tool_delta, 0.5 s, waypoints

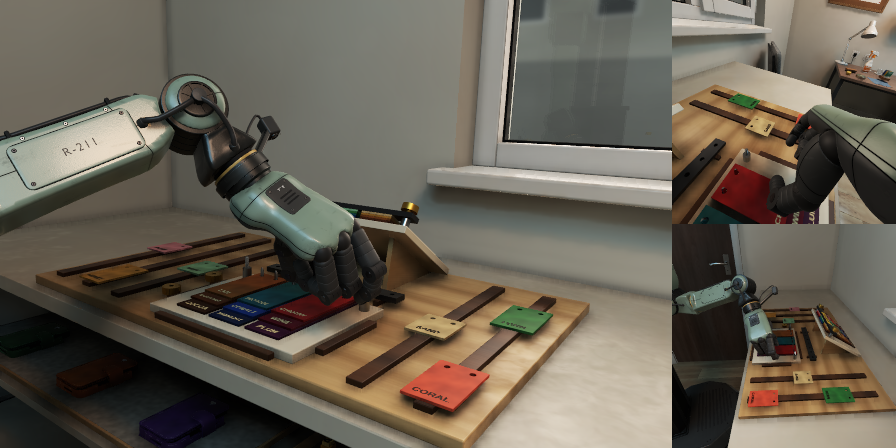R 4 209 630, 23 92 33, 81 1 -59, 35, tips 21 19 135, 20 94 137, 8 52 89, -13 49 80. Camera 277, 0 20 98, 100 -3 0

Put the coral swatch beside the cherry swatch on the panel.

R458666494499496500500t500500500i499500499m500500500r500500500
